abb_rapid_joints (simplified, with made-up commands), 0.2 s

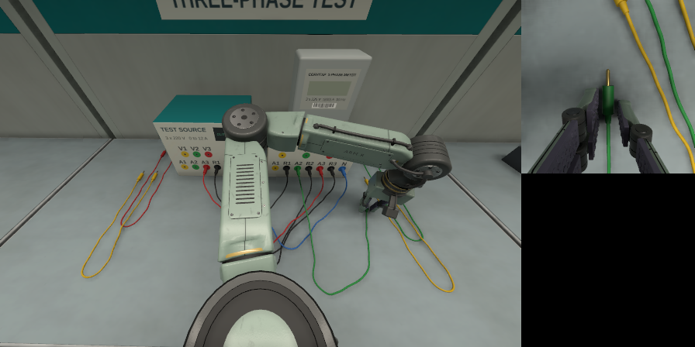R joints -11 105 85 118 -94 -86 -86, 545 -342 22, 20 -8 -98, -38 -92 0, 19. Torso joints 597. Base. Head 0 46. Camera 237 0 488, 70 0 -72, 0 -100 0
MoveAbsJ [-10.9,105.3,85.3,118.2,-93.5,-85.9,-85.8], v10, fine, tool0;
g_MoveTo 19.2;
Set_torso [596.7];
Set_base [0.0,0.0,0.0];
Set_head [-0.1,45.8];

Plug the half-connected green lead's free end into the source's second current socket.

MoveAbsJ [-10.9,105.0,85.6,118.2,-93.3,-85.7,-85.8], v10, fine, tool0;
Set_base [0.1,0.0,0.0];
